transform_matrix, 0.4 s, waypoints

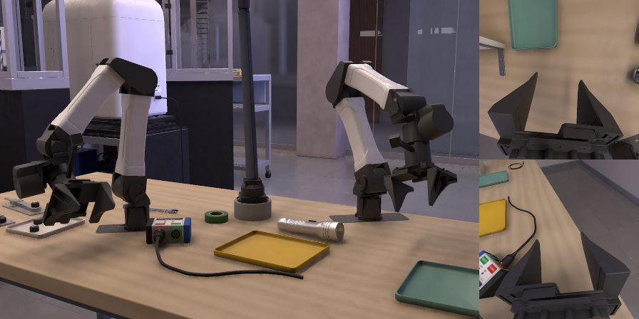R 294 -365 123, 77 48 -42, 58 -80 15, 75. L 324 299 107, 49 -8 -87, -70 -63 -34, 75. Camera 1390 -193 399, -98 11 -17, 12 99 -1
right matrix: 0.264 0.581 0.770 0.294 0.357 -0.800 0.482 -0.365 0.896 0.148 -0.419 0.123; gripper: 0.075
left matrix: 0.522 -0.697 0.492 0.324 -0.770 -0.633 -0.081 0.299 0.368 -0.337 -0.867 0.107; gripper: 0.075

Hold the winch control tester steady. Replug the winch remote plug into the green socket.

right matrix: 0.258 0.588 0.767 0.293 0.364 -0.795 0.486 -0.364 0.895 0.153 -0.419 0.123; gripper: 0.068
left matrix: 0.506 -0.709 0.492 0.324 -0.783 -0.616 -0.082 0.297 0.362 -0.343 -0.867 0.107
